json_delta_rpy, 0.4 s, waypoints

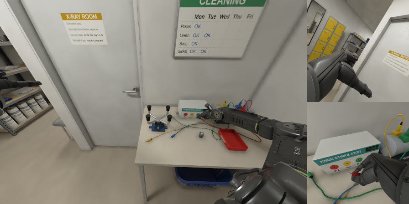R 494 -626 82, 52 40 -75, 40 -90 -20, 3, tips 13 28 105, 13 49 106, 5 38 53, -9 36 47, -18 35 43. L 579 174 494, 86 -48 -18, -51 -83 -23, 81, tips 13 10 103, 18 -89 104, 3 -89 105, -11 -90 102, -24 -88 86. Base. Head -28 33. Camera 132 -43 604, 74 -39 -55, -47 -88 0

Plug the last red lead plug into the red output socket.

{"right": {"position": {"x": 35.8, "y": 42.2, "z": 11.5}, "rotation": {"roll": 18.2, "pitch": 7.6, "yaw": -29.5}, "grip": 0.00, "thumb": {"thumb_x": 1.6, "thumb_y": 19.0, "thumb_z": -6.7}, "index": {"index_x": 3.5, "index_y": -18.9, "index_z": -7.4}, "middle": {"middle_x": 0.0, "middle_y": -0.3, "middle_z": 0.3}, "ring": {"ring_x": -0.1, "ring_y": 0.0, "ring_z": -0.2}, "little": {"little_x": 0.6, "little_y": -0.8, "little_z": -0.1}}, "left": {"position": {"x": 0.1, "y": -0.4, "z": -0.1}, "rotation": {"roll": -0.1, "pitch": 0.0, "yaw": 0.0}}, "base": {"forward": -0.2, "left": -0.2, "turn_left": 0.0}, "head": {"pan": 0.1, "tilt": 0.1}}
